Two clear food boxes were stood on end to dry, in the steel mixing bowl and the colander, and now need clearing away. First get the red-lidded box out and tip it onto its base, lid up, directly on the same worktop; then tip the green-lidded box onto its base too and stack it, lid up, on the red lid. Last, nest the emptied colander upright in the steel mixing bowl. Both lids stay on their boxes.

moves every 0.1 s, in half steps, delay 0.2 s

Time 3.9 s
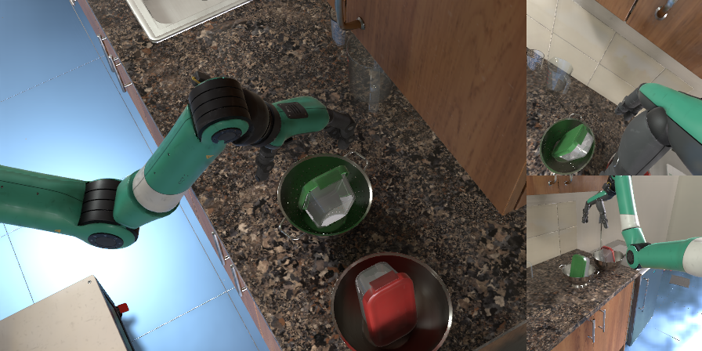C559 R494754409500600500588500547119t521486652i530630654m506630655

hold
R509508491501500494500
R523518477502498486500
R539532460502496480500
R552544450503496474500
R557550442504496470500
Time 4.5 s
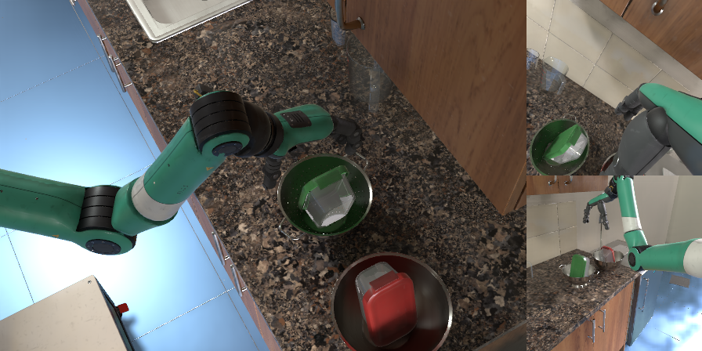C559 R498756406507600501588493548119t521486652i530630654m506630655

R558554440503496474500
R558554438505496478500
R556556436506496485500
R552556434505496489500
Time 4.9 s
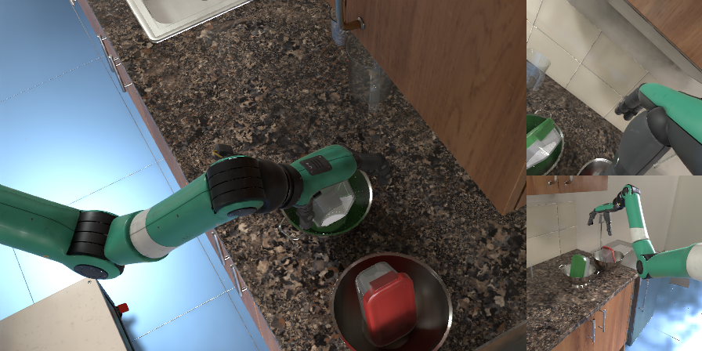C559 R513769392527596504583475550119t521486652i530630654m506630654

R553556432505496495500
R551556432506496501500
R549558431507496505500
R544552437505496509500
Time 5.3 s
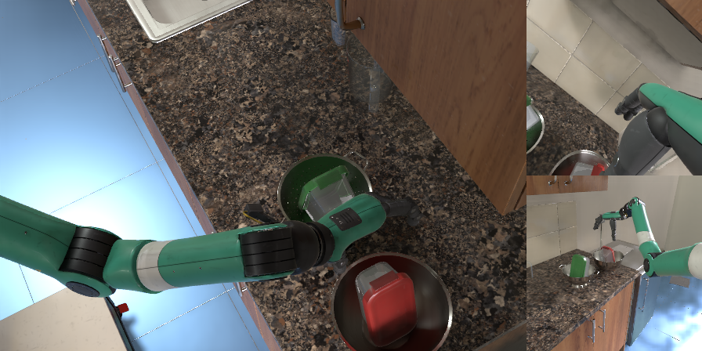C559 R523780379530595509580470552119t521486652i530630654m506630654

R537544446505496511500
R527534457505498511500
R520526466503500508500
R512514481499500506500
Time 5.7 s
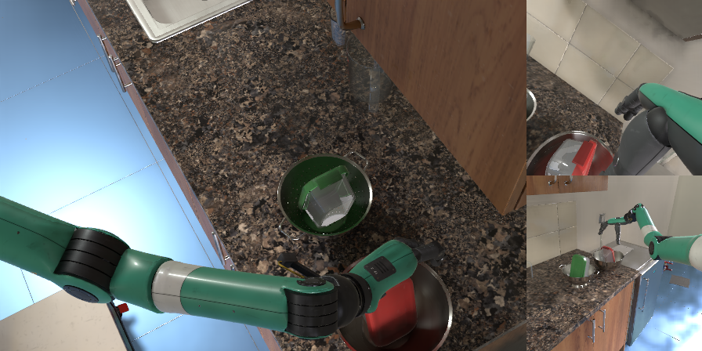C559 R532791366522596515580474553119t521486652i530630654m506630654

R505504495
hold
R500500500
R500500500
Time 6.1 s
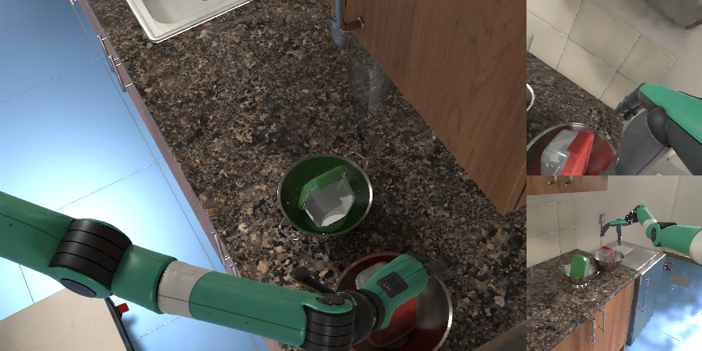C559 R534794363518597515581477553119t521486652i530630654m506630654

R498512504502500500500
R493532509504500500500
R488552515506500503500
R485564520508500503500
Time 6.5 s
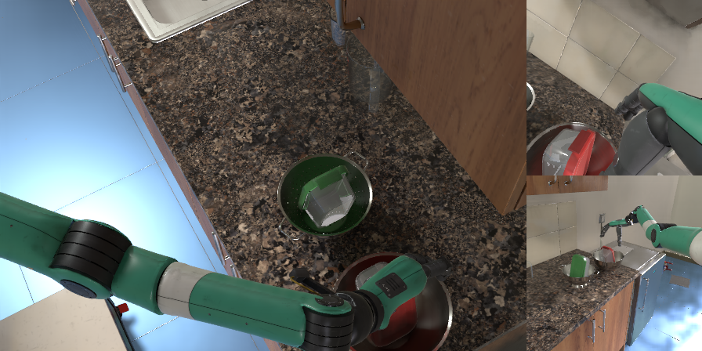C559 R533797364518597516581476553119t521486652i530630654m506630654

R487564521508500503500
R490558519
R492546515502498502500
R492536513
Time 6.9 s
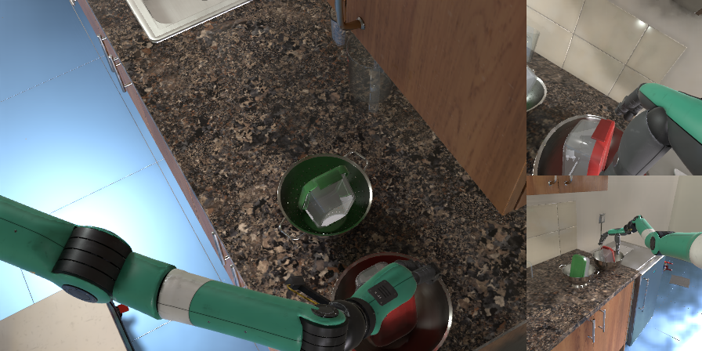C559 R531809368516597521582475552119t521486652i530630654m506630654

R497518506502500500500
R498510502
hold
hold
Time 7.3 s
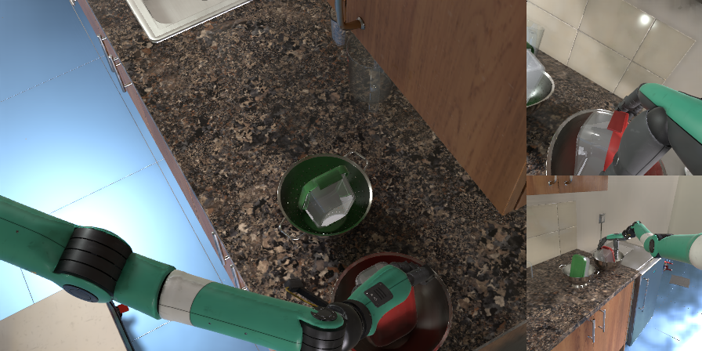C559 R529816370515596522582475552119t521486652i530630654m506630654

hold
Rt500505501i500495501m500495500
hold
Rt500504501i500495501m500495500
Rt500506500i500495500m500495500
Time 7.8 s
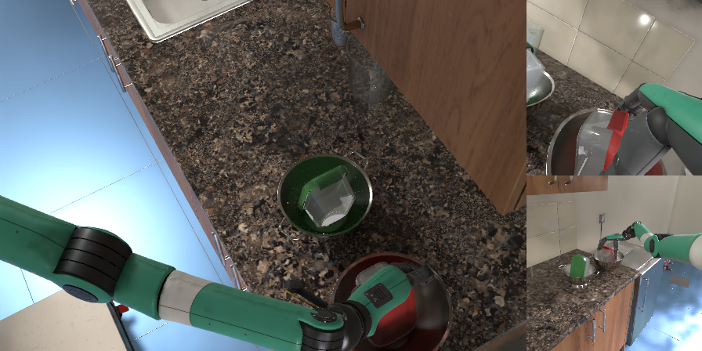C559 R529816370515596522582475552118t522489653i530626654m506628654

Rt500506500i500495500m500495500
Rm500495500
Rt500505500i500496500m500495500
Rt500506500i500496500m500495500
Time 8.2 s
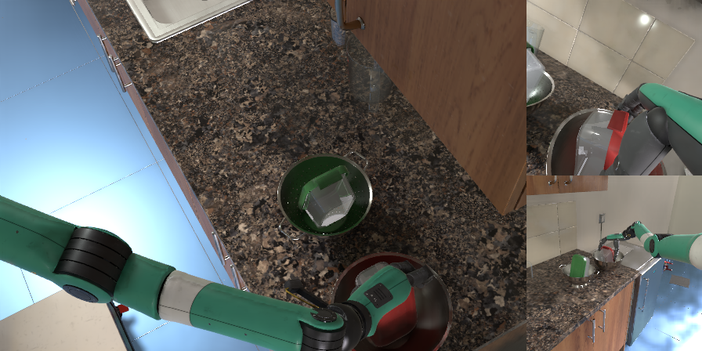C559 R529816370515596522582475552103t522497653i530620655m506621654

Rt500506500i500496500m500495500
Rt500501500i500501500m500495500
Rt500503500i500499500m500499500
Rt500511501i500494501m500498500
Rt500518501i500489501m500496500
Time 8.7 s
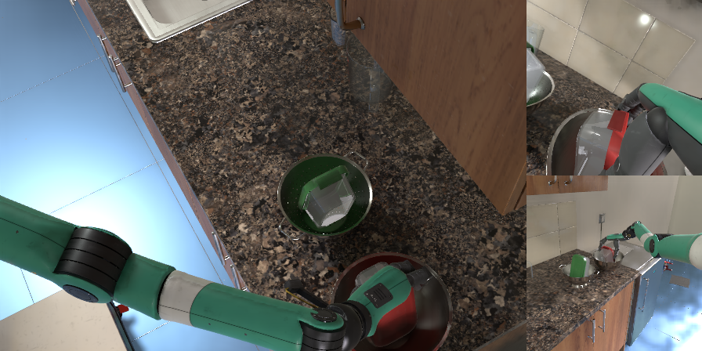C559 R529816370515596522582475552098t522499653i530618655m506616654

Rt500521501i500488501m500494500
Rm500493500
Rt500519500i499492500m501490500
hold
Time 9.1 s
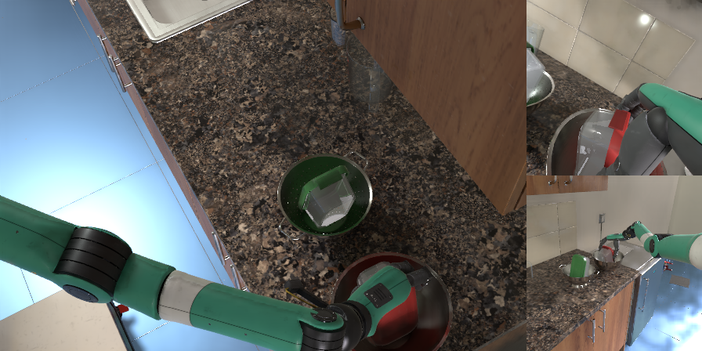C559 R529816370515596522582476552091t522503653i531612655m505617654

hold
R500494500500500498500
R500472502497500494500
R498446502491502491500
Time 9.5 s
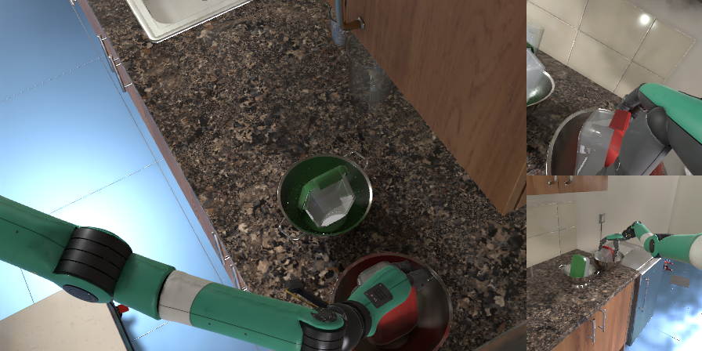C559 R529816370515596522582475552091t522503653i531612655m505617654

R496420503488502486500
R496404503486500482500
R495396505484500480500
R490398513484502480500
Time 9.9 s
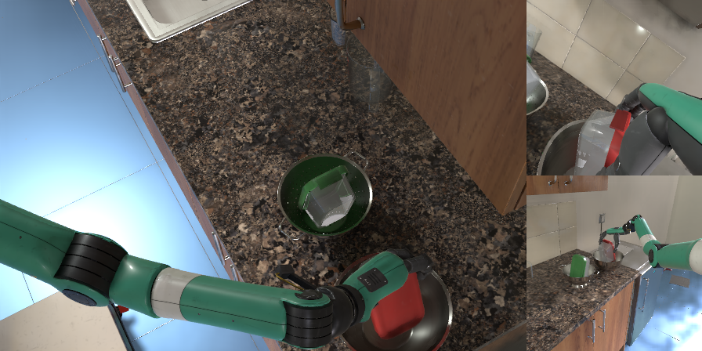C559 R529802370524596514580472553091t522503653i531612655m505617654

R477406527482502482500
R465416542480502481500
R448440560482502484500
R437464575484502486500t498518500i498493501m502489500
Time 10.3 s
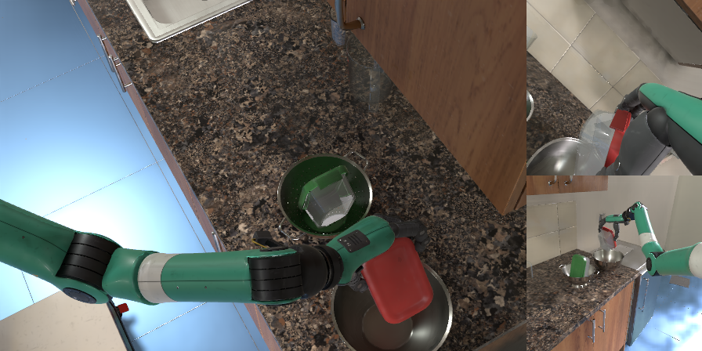C559 R526781374539592501576467556091t522503653i531612655m505617654

R432484580483502488500
R432496582485502490500
R433500585487502492500
R433502587485502492500
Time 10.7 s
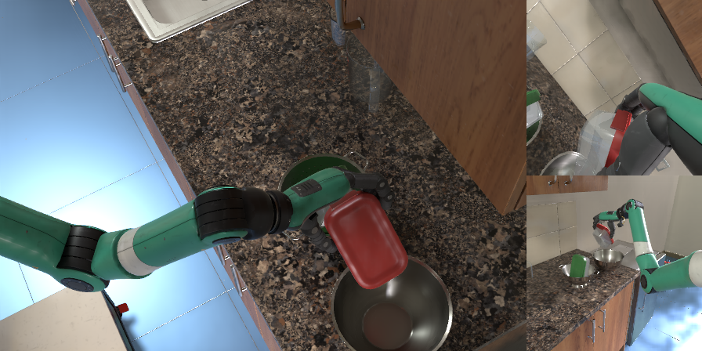C559 R512773389549586489573466559091t522503653i530612655m505617654

R435504587485502492500
R435504587485502494500
R437506589485502494500
R439506589485502492500
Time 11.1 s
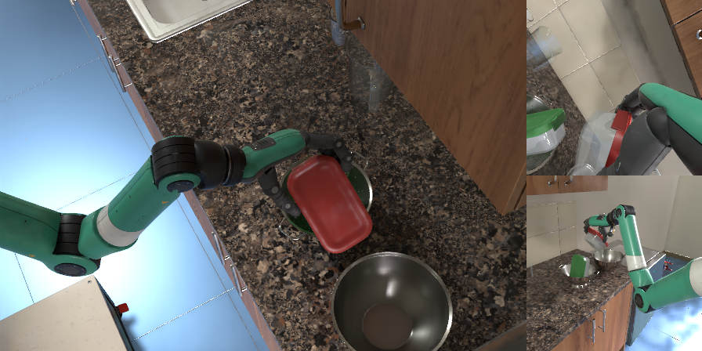C559 R497773407555581478572468561091t522503653i530612655m505617654

R441508590483502494500
R441508590483502494500
R443510592485502494500
R443510592485502494500
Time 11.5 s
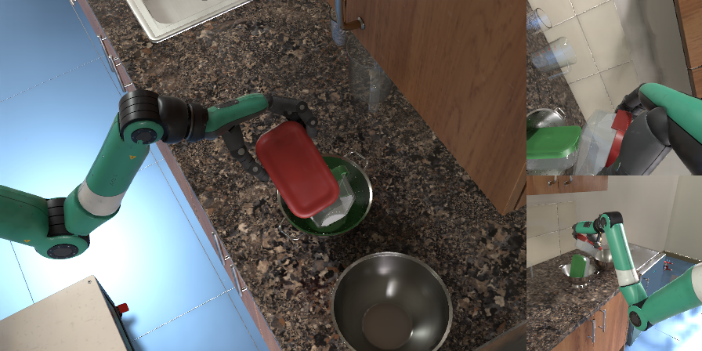C559 R484774426559574468572471563091t522503653i530612655m505617654

R445514592483502494500
R447514592482502496500
R451516593482502496500
R453518593484502496500
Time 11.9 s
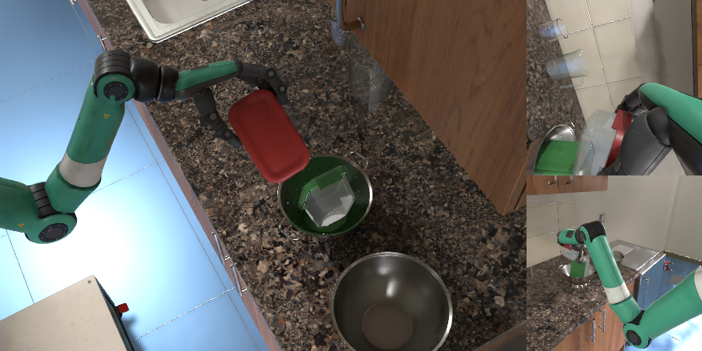C559 R471777446561567458572476565091t522503653i530612655m505617654

R453522593484502496500
R455530591482502496500
R460546584480502498500
R465564572480502498500
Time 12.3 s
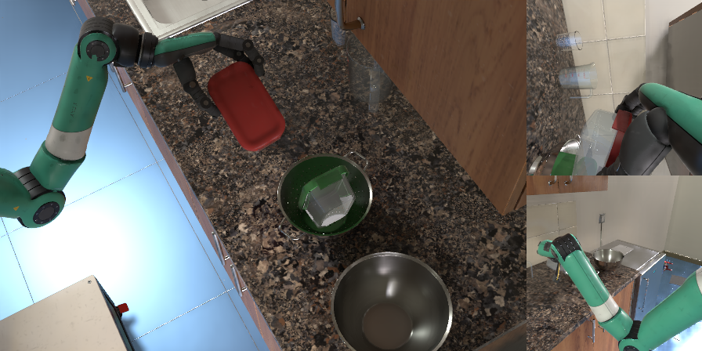C559 R460781467562559448572482567091t522503653i530612655m505617655

R475582555482500500500
R484594536484500500500
R492602519486500500500
R495602509488500501500
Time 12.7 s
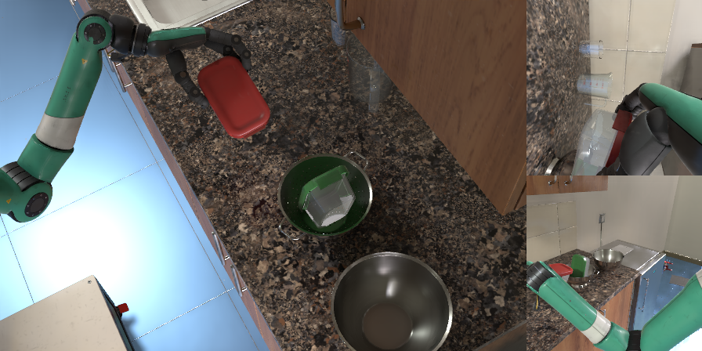C559 R453796481562550439573491567091t522503653i530612655m506617655

R498592502490500503500
R500578502492498503500
R500560502494498501500
R500538500496500500500
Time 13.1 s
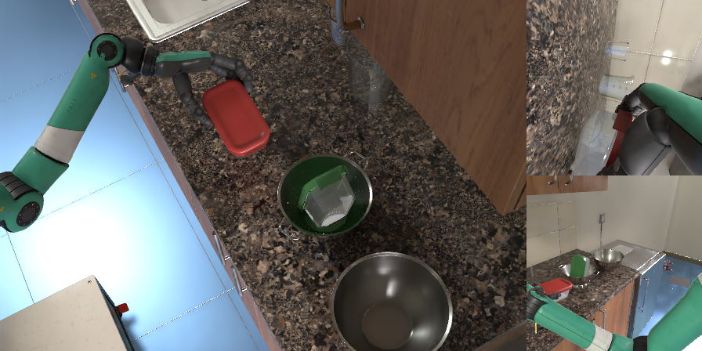C559 R453817482561544434574498567091t522503653i530612655m506618655

R500518500
hold
hold
hold
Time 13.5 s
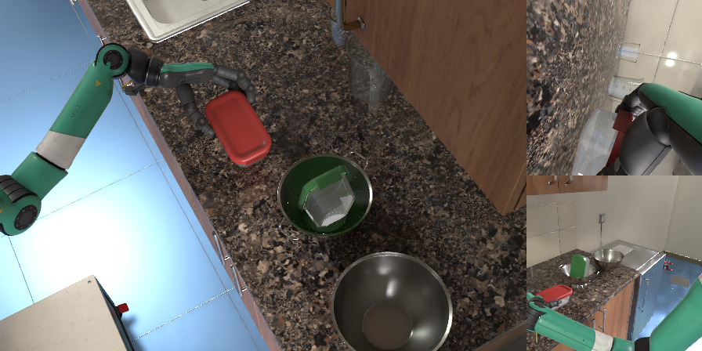C559 R453825482561542433574500567091t522503653i530612655m506618655

R500516500492500497500
R498534498485502494500
R498538498483504492500
R500534498487502494500
R500532500492500497500
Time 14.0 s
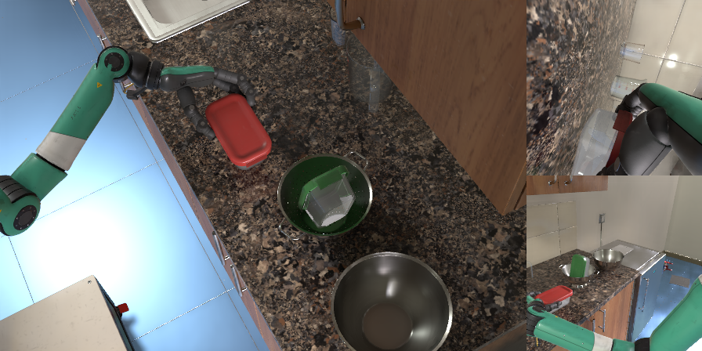C559 R453828482562537431574502567091t522503653i530612655m506618655

R498526500
R498514500
hold
R500502500
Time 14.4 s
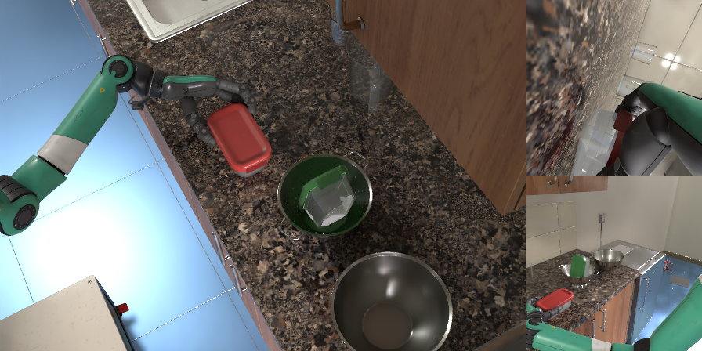C559 R452835482562531428575504566091t522503653i530612655m506618655

hold
R500502500t500514500i499495500m502492500
Rt500505500i500498500m501497500
Rt500499500i500501500m500501500
Rt500499500i500502500
Rt500499500i500502500m500502500
Rt500498500i500503500m500502500
Rt501493500i500506500m500506500
Rt501488500i500511500m500511500
Rt501489499i500508500m500509500
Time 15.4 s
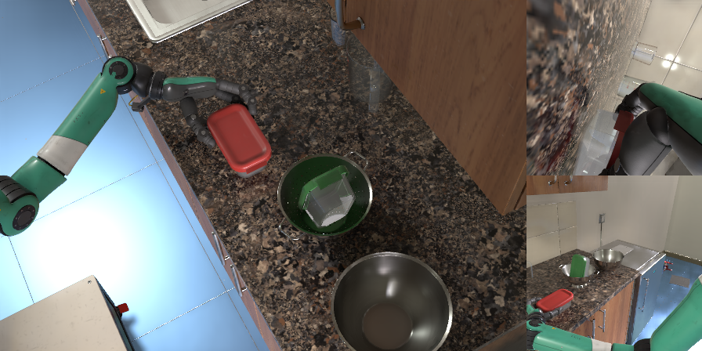C559 R452836482562531428575504566096t521501653i530614655m505620655

Ri500505500m500503500
Rt500498500i500503499
Ri500503499
hold
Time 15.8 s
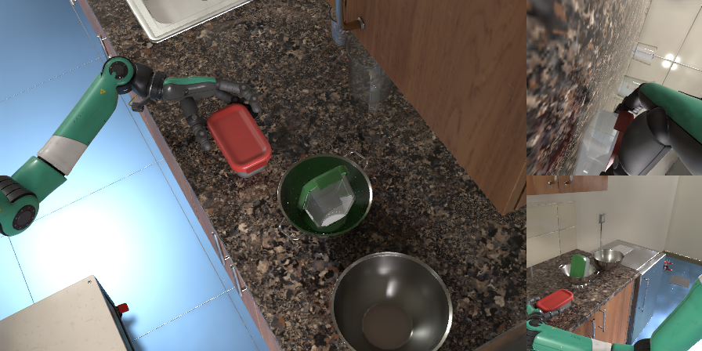C559 R452836482562531428575504566118t522489652i530625655m505630655

hold
R495476507
R491452511
R504432502506504503500
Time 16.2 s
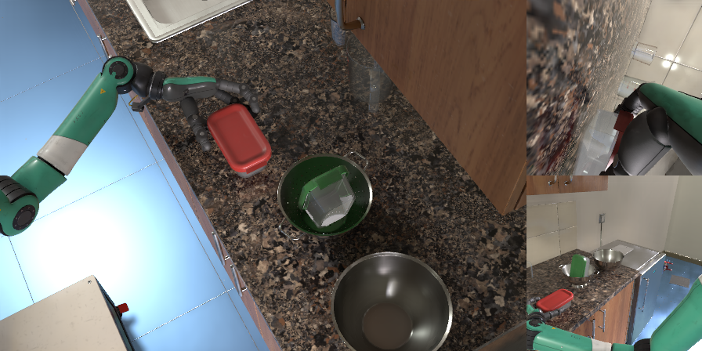C559 R452835482562531428575504566118t522488652i530625655m505629655

R522422483509506505500
R545428461515508510500
R559444445519510512500
R568448440519510510500
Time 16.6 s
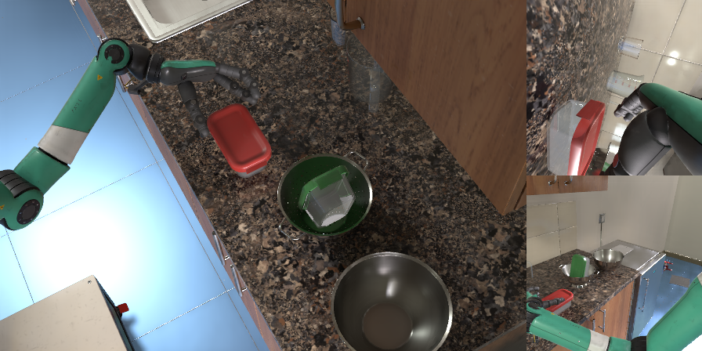C559 R455820480559537428577503564118t522488652i530625655m505628655

R568448440519508510500
R568448440519508510500
R566448437519510510500
R568450438519510512500
